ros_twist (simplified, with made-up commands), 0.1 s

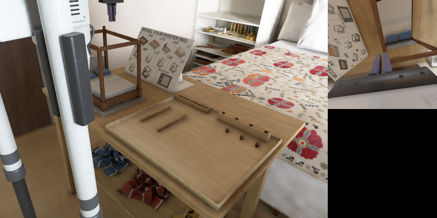R 798 311 358, 0 0 -100, -97 26 0, 6. Base. Camera -175 -510 571, 77 40 -49, 49 -87 5

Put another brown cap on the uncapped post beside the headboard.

twist: {linear: {x: -0.040, y: -0.271, z: -0.016}, angular: {x: 0.00, y: 0.00, z: 0.00}}
gripper: {position: 0.030}
cmd_vel: {linear: {x: 0.000, y: 0.000}, angular: {z: 0.00}}
